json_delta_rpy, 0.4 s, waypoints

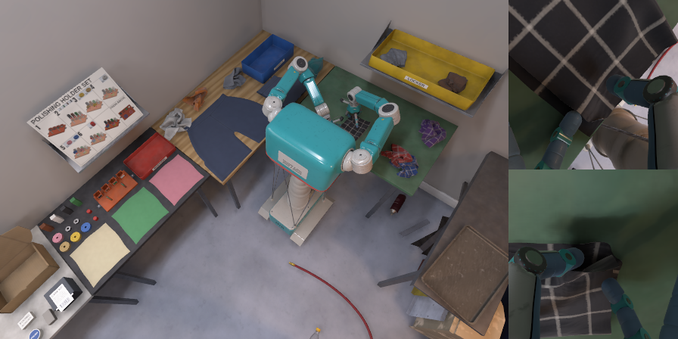R 506 -33 821, 12 -13 -98, 70 -69 18, 26, tips 0 -20 123, 96 0 109, 0 20 123, -96 0 109. L 278 -19 831, 1 -49 -87, 0 -87 49, 34, tips 0 24 123, 96 0 108, 0 -24 123, -97 0 108. Base. Camera -709 -375 2350, 30 35 -89, 65 -76 -8

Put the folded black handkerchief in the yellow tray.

{"right": {"position": {"x": -28.4, "y": 7.4, "z": 60.2}, "rotation": {"roll": 0.1, "pitch": 0.0, "yaw": 14.5}, "thumb": {"thumb_x": 0.0, "thumb_y": -0.7, "thumb_z": 0.3}, "index": {"index_x": 0.0, "index_y": 0.0, "index_z": 0.2}, "middle": {"middle_x": 0.0, "middle_y": 0.8, "middle_z": 0.1}, "ring": {"ring_x": 0.2, "ring_y": 0.0, "ring_z": 0.1}}, "left": {"position": {"x": 7.1, "y": 64.3, "z": 63.9}, "rotation": {"roll": -0.4, "pitch": -0.6, "yaw": 0.0}, "thumb": {"thumb_x": 0.0, "thumb_y": 0.3, "thumb_z": 0.0}, "index": {"index_x": 0.5, "index_y": 0.0, "index_z": -0.2}, "middle": {"middle_x": 0.0, "middle_y": 0.3, "middle_z": -0.1}, "ring": {"ring_x": 0.0, "ring_y": 0.0, "ring_z": 0.2}}}
